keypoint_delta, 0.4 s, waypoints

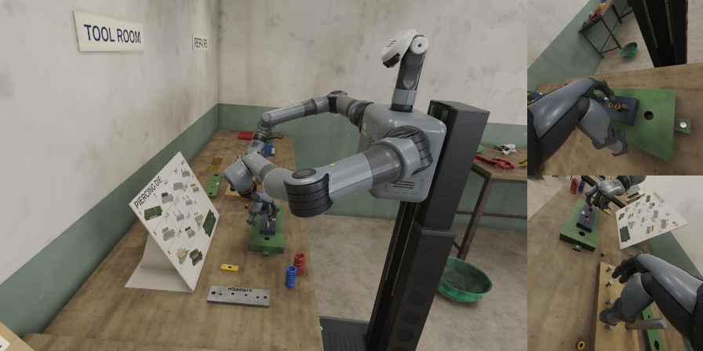R -7 524 1342, 0 100 0, -45 0 -89, 68, tips 17 5 123, 27 88 125, 6 89 125, -16 89 121. L 28 567 948, -1 100 -2, -75 -2 -67, 34, tips 17 -11 113, 27 -80 112, 6 -44 72, -13 -40 64. Base. Camera 633, 2 38 92, 100 -6 0

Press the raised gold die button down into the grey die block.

R500500500502501504498501496t500500501i500501500m500500500r500500500 L491500496499500499499500499t500500499i501499500m500500503r500500502 B500500500
